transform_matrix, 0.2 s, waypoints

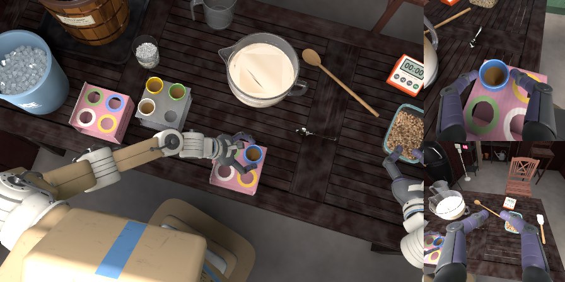R 550 -320 471, 81 30 -50, 35 -94 0, 20, tips 0 -19 146, 0 18 147. L 447 -14 126, 43 -62 -66, -82 -57 0, 58, tips 0 37 146, 0 -37 147. Base. Camera 155 -59 1389, 20 13 -97, 52 -85 -1
right matrix: 0.467 0.346 0.814 0.550 0.173 -0.938 0.300 -0.320 0.867 0.001 -0.498 0.471; gripper: 0.020; thumb: 0.000 -0.019 0.146; index: 0.000 0.018 0.147
left matrix: 0.376 -0.821 0.429 0.447 -0.540 -0.570 -0.619 -0.014 0.753 0.000 -0.658 0.126; gripper: 0.058; thumb: 0.000 0.037 0.146; index: 0.000 -0.037 0.147
base: 0.000 0.000 0.000

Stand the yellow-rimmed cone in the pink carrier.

right matrix: 0.465 0.343 0.816 0.550 0.169 -0.939 0.298 -0.320 0.869 0.000 -0.495 0.471; gripper: 0.021
left matrix: 0.383 -0.817 0.431 0.446 -0.539 -0.577 -0.614 -0.014 0.750 0.003 -0.661 0.127; gripper: 0.059; thumb: 0.000 0.038 0.146
base: 0.001 0.000 0.000
